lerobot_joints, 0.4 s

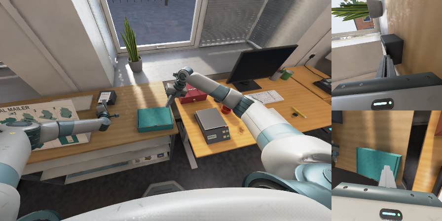R joints 56 30 -60 89 74 -82 49, 647 -101 140, 1 37 -93, 0 -93 -37, 0. L joints 62 38 -114 75 -28 -62 44, 808 372 77, 96 21 -21, -20 -5 -98, 3. Torso joints 838. Base. Head -9 52. Camera 131 -11 755, 61 -9 -79, -15 -99 0
{"right_j1.pos": 55.6, "right_j2.pos": 30.0, "right_j3.pos": -60.3, "right_j4.pos": 88.6, "right_j5.pos": 74.0, "right_j6.pos": -82.0, "right_j7.pos": 48.8, "right_grip.pos": 0, "left_j1.pos": 61.9, "left_j2.pos": 37.6, "left_j3.pos": -113.6, "left_j4.pos": 75.5, "left_j5.pos": -27.8, "left_j6.pos": -61.7, "left_j7.pos": 43.7, "left_grip.pos": 2, "t1.pos": 837.5, "forward.pos": 0.0, "left.pos": 0.0, "turn_left.pos": 0.0, "pan.pos": -8.6, "tilt.pos": 52.0}

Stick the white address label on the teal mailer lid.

{"right_j1.pos": 55.6, "right_j2.pos": 29.9, "right_j3.pos": -60.3, "right_j4.pos": 88.3, "right_j5.pos": 74.0, "right_j6.pos": -82.0, "right_j7.pos": 48.7, "right_grip.pos": 0, "left_j1.pos": 61.8, "left_j2.pos": 37.4, "left_j3.pos": -113.6, "left_j4.pos": 75.1, "left_j5.pos": -27.7, "left_j6.pos": -61.4, "left_j7.pos": 43.8, "left_grip.pos": 0, "t1.pos": 837.4, "forward.pos": 0.0, "left.pos": 0.0, "turn_left.pos": 0.0, "pan.pos": -8.6, "tilt.pos": 51.9}
